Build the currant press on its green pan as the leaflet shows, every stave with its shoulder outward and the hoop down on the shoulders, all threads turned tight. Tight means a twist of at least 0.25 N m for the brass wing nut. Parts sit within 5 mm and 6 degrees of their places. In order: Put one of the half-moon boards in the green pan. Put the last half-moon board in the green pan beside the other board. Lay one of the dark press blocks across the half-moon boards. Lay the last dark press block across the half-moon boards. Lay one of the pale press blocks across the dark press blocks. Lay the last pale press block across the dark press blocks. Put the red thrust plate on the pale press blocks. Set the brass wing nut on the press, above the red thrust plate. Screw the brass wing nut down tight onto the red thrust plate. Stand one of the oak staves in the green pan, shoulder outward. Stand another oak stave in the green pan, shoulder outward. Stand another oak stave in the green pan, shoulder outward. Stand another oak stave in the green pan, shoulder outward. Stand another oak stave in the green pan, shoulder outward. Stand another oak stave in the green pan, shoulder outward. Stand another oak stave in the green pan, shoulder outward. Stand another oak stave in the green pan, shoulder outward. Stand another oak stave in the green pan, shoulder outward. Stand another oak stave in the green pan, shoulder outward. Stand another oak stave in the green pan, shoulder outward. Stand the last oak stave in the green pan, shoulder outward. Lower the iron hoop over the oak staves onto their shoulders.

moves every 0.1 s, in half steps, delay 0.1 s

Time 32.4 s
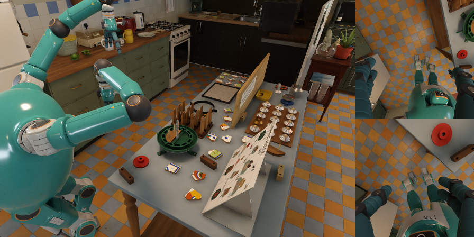C535 R420648463499600500523500403080t500451646i512548647m488547646e466602405 L414590533500600500560500420126t500575645i512426647m488426647e348567536

B468471548
B471474543
B474477538
B477479534
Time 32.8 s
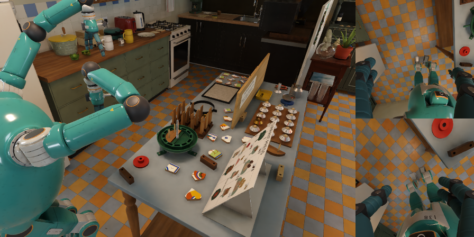C535 R411648455499600500537500407080t500451646i512548647m488547646e465602405 L394590523500600500571500430126t500575645i512426647m488426647e328567517

B480483529
B483486523
B487489518
B492493512
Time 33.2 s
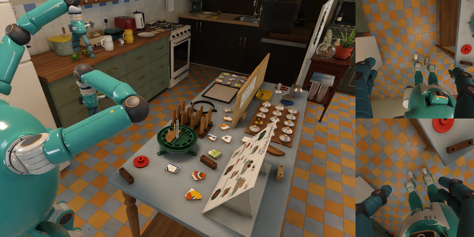C535 R406648450499600500545500411080t500451646i512548647m488547646e464602404 L383590516500600500577500436126t500575645i512426647m488426647e318567503

B496497506
hold
B499498502
B498496504
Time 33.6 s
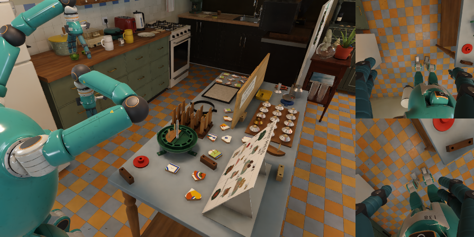C535 R405648449499600500548500412080t500451646i512548647m488547646e464602404 L380590514500600500579500438126t500575645i512426647m488426647e316567500

B497494506
B496492507
B495490509
B495488511
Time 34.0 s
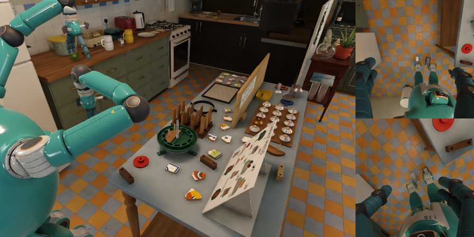C535 R405648447499600500549500413080t500451646i512548647m488547646e465602404 L380590513500600500580500440126t500575645i512426647m488426647e315567497

B494486513
B493484515
B492482517
B491481519
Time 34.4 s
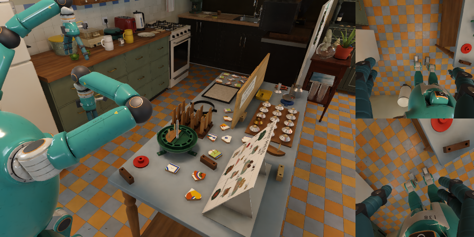C535 R406648444499600499552500415080t500451646i512548647m488547646e468602403 L378590509500600500582500443126t500575645i512426647m488426647e314567490

B491479520
B490477522
B489476523
B488474525
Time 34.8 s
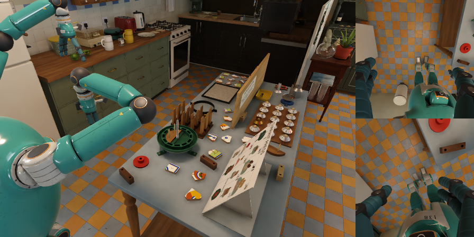C535 R407648440499600499557500418080t500451646i512548647m488547646e472602402 L376590502500600500585500448126t500575645i512426647m488426647e313567480

B488472526
B488471528
B487470529
B486468530
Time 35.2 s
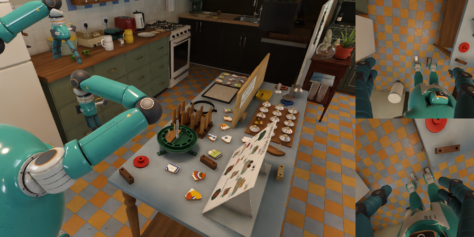C535 R410648433499600499564500423080t500451646i512548647m488547646e477602402 L373590493500600500589500455126t500575645i512426647m488426647e313567466

B485467531
B485466532
B485465534
B485463535
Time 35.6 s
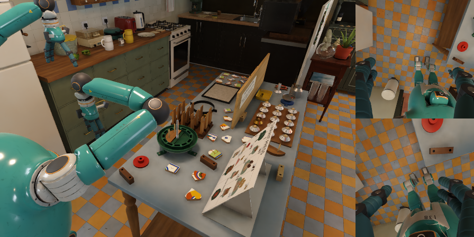C535 R414648425499600499572500430080t500451646i512548647m488547646e485602401 L371590481500600500593500465126t500575645i512426647m488426647e314567445

B484462535
B483462536
B483462537
B483461538
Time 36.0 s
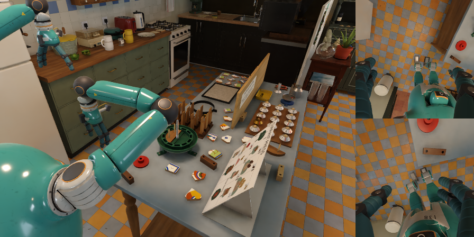C535 R419648419499600499578500437080t500451646i512548647m488547646e490602401 L371590470500600500596500474126t500575645i512426647m488426647e316567432

B483460538
B483459538
B483459538
B483459539
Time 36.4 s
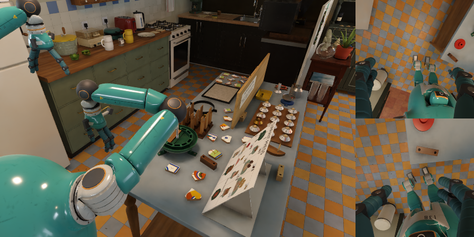C535 R425648411500600499585500448080t500451646i512548647m488547646e500602403 L371590455500600500599500486126t500575645i512426647m488426647e323567408

B483459539
B482459539
B482459539
B483459539
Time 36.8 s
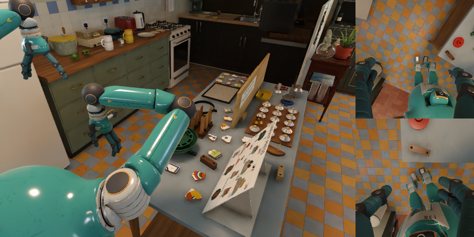C535 R431648405500600499590500457080t500451646i512548647m488547646e505602404 L373590443500600500600500497126t500575645i512426647m488426647e329567393

B483459538
B483460538
B483460538
B483461537
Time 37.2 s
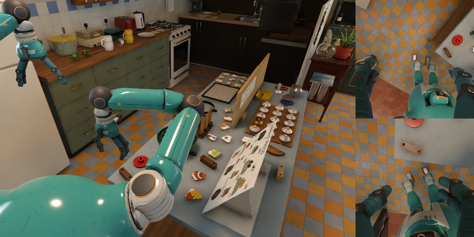C535 R439648399500600499595500468080t500451646i512548647m488547646e513602407 L377590431500600500600500509126t500575645i512426647m488426647e339567376

B483461536
B484462536
B484463535
B485464534
